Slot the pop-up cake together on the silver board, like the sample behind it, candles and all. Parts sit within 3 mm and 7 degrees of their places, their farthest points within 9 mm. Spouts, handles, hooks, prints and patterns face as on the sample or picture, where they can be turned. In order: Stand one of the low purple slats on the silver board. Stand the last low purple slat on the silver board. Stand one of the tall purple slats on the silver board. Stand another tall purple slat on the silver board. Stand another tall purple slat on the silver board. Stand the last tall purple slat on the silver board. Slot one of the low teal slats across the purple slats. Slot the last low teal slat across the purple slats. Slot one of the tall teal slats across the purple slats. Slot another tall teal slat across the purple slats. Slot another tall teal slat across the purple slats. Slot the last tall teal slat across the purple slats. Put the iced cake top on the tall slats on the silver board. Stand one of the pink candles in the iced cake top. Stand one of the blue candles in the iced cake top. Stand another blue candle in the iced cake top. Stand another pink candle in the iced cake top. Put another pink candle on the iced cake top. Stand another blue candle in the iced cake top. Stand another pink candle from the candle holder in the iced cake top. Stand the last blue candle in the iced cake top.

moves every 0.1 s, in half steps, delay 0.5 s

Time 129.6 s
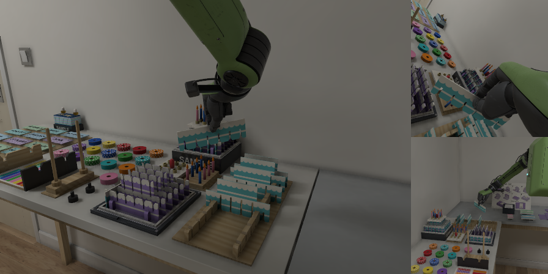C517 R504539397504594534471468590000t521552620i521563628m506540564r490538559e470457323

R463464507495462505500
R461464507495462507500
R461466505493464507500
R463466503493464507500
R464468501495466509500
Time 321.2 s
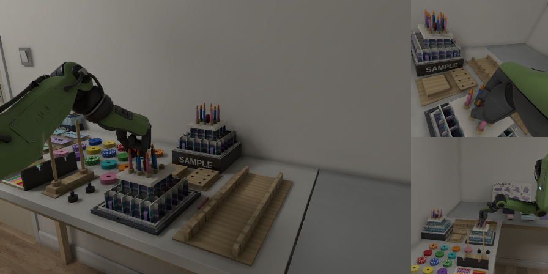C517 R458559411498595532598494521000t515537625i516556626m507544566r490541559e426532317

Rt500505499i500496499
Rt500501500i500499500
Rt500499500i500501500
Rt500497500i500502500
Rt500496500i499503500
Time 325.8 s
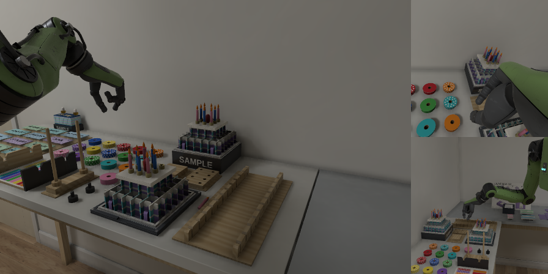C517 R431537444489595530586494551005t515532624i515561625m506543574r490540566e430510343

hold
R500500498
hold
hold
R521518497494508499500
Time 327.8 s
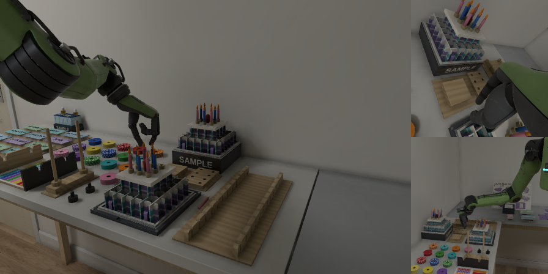C517 R459563440502600494599499515005t515532624i515561625m506543574r490540566e434506364

R575512449489536493500
R575508447491536491500
R571504447493532491500
R563502448493530491500
R550500454495524491500
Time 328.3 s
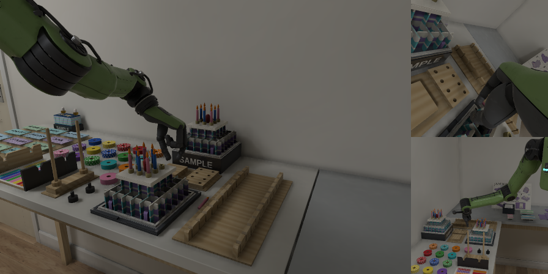C517 R479569429504598479599493485005t515532624i515561625m506543574r490540566e436504371

R537496464497518494500
R519498480499510496500
R505498493
hold
hold
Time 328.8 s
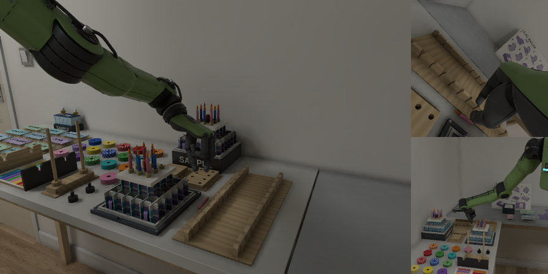C517 R497571416503596471589484457005t515532624i515561625m506543574r490540566e439500380

hold
hold
R497518496502500500500t500502499i500497499
R491534491504498502500t500507498i501492498m500500498r500500499
R487540488504498502500t500502499i500498499m499500500r500499500
R491534491504498502500t501506498i501494498m500500498r500500499
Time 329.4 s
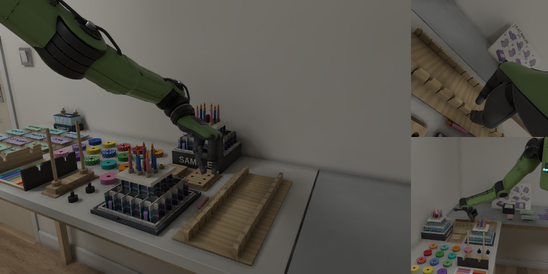C517 R501570412504595470586482452005t515532624i515561625m506543574r490540566e440498381

R495520495t501511497i502490497m500500497r500500497
R498506500502500500500t501513496i502488496
Rm500500497r500500497
R500500500t499492502i498508502m500500502r500500503
Rt500491502i499509502m500500502
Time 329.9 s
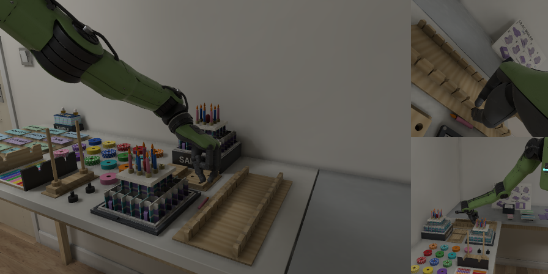C517 R499577411503596473587484453000t515537623i516556624m506543573r490540565e439500381

R498510500t500493502i499507502m500500502e500510500
R498526500m500500502e500528498
R500542500m500500502e500540500
R502544502e500546500
R500536502e500538500
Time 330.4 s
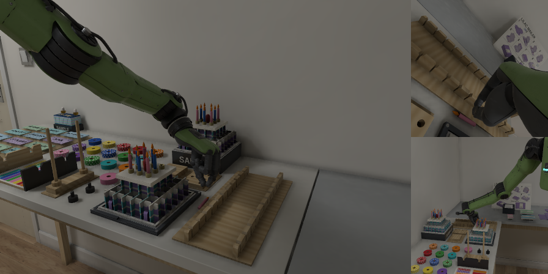C517 R499579410502596474587485453000t515539623i516555624m506543571r490540564e438500381

R500520502e500522498
hold
hold
R500504498
hold
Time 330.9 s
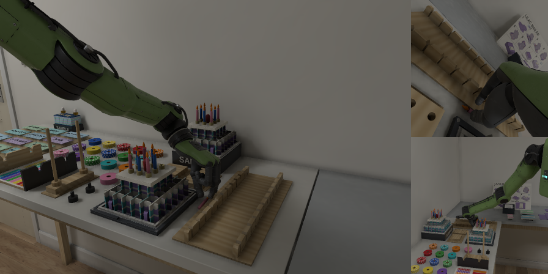C517 R499587410502596474587485453003t515533624i516560625m506544574r490540566e438507381

Rt500501500i500499500
R498504500t500504500i501496500
R496504501t500504500
Rt500504500i501495500
R494504503t500504500i501494499
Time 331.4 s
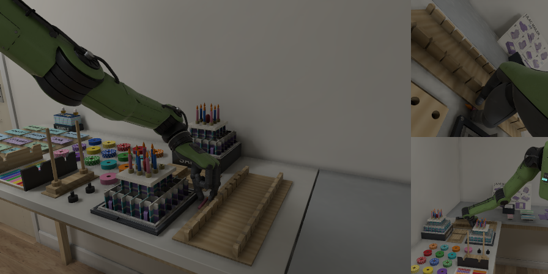C517 R499588410503596473587485453003t515533624i516560625m506544574r490540566e438510381

R494506503t500504500i501492499
R494506503t500504500i501493499
Rt499501500i500495499
Rt500506498i501490497m500500499r500500499
Rt501508497i502487496m500500497r500500497
Rt501506498i502489497
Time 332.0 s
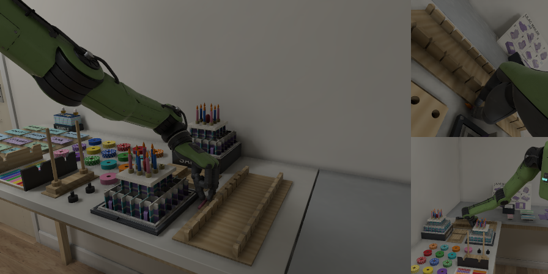C517 R499588410503596473587485452000t515539624i516558626m506544574r490540566e438510381

Rm500500497r500500497
R498506504m500500497r500500497
R497506506t500506498m500500497
R497504508502500502500m500500497r500501498
R499504510m500500497r500501498
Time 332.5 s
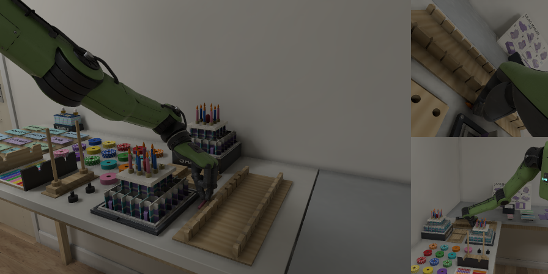C517 R498588411503596473587485452000t515543623i516554626m506544572r490540564e438510380

R501504510502498502500
R503504510502498502500r500501499
hold
R501504504502500500500
hold
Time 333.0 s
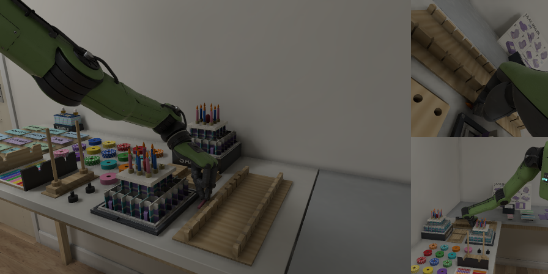C517 R498588411502596474587485452000t515543624i516554626m506544567r490541560e438510381

hold
R503504508502500500500
R504502513504500502500
R506502517504500502500
R506502515504500502500
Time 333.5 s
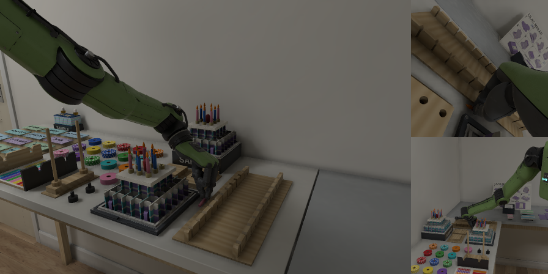C517 R499588413501597475587487453000t514543624i517553626m506544566r490542558e438510383

R504502517504498502500
R502502516504498502500
R502504518506498503500
R500504516
R498502514504500502500
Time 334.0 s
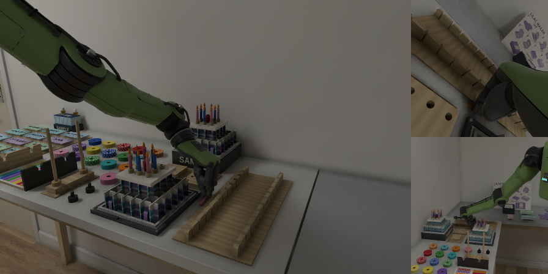C517 R500588415500597477587489452000t514543624i517553626m506544566r490542558e438509385

R497502510
hold
hold
hold
R498502504502500500500
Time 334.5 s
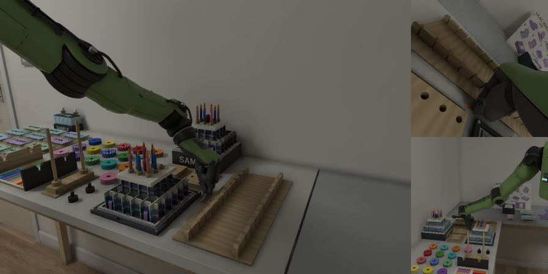C517 R500588420498598480588492453000t514543624i517553626m506544566r490542558e437508389

R495502507
R495502507
hold
hold
hold
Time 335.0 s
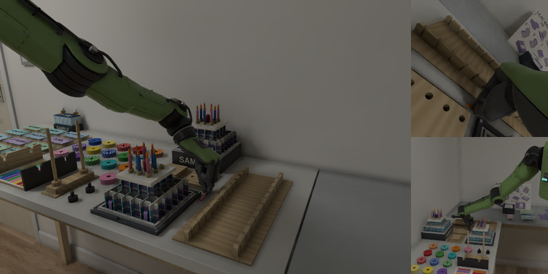C517 R500588421498598481588493453000t514543624i517553626m506544566r490542558e437507390

R500492500e500490500
R500476500e500472500
R500458500i501491497e500460498
R498450500t501508497i501490496m500501499r500500499e500454498
R498452498m500501498r500501498e500454498
R500466498m500501498e500462502
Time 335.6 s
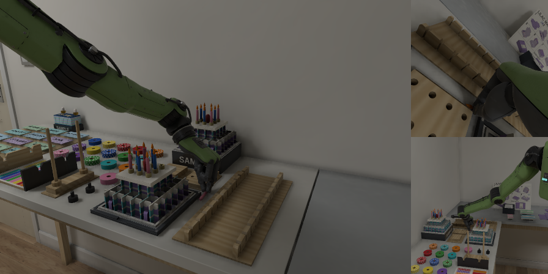C517 R499588422498598482588493453000t514543624i517553626m506544566r490542558e437507390

R500484500e500480502
Rt501508498m500500499e500496500
Rt501504499i501493498r500500499
Rt501503499i501495499m500499501r500499501
Rm500499503r500499502
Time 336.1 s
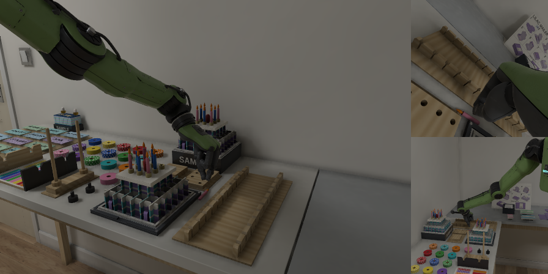C517 R499578422498598482588493453000t515543624i516553626m506545565r490542557e437498390

Rt501503499i501495499r500499503
Rt500497501i500504501m500500502
Rt500481503i498524503m500500503r500499502
Rt499465502i498539501m500500506r500499504
Rt501460500i499546496m500500506r500499505
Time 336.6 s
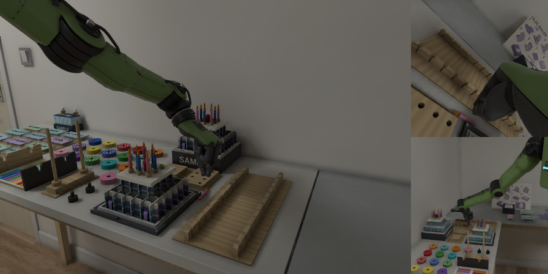C517 R499576422497598482588493453000t515542624i516553626m506545563r490543556e437496390

Rt501468497m500500502r500499505
Rt500478496m500500503
Rt500488497r500500502
hold
Rt500506501i500496501
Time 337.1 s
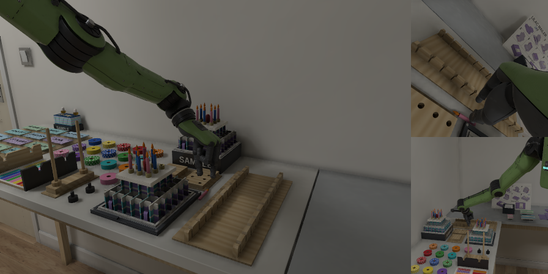C517 R499576422497598482588493453020t514523627i515574629m506544569r490541561e437496390

Rt500512502i500488502
Rt500514500i500488501
Rt500511496i500487495
Rt500510490i500489489
Rt501512483i501488483
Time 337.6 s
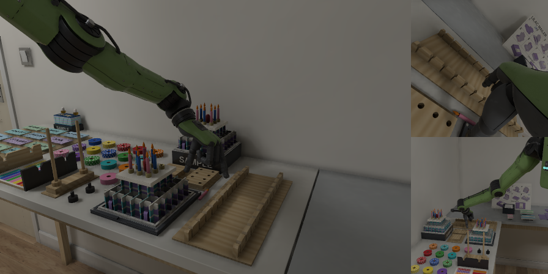C517 R499576422498598482588493453072t515488623i515606624m506544574r490540566e437496390

Rt501511487i501490488
Rt500512492i501490494
Rt500510497i501490499
Rt501512499i501488500
Ri500495500
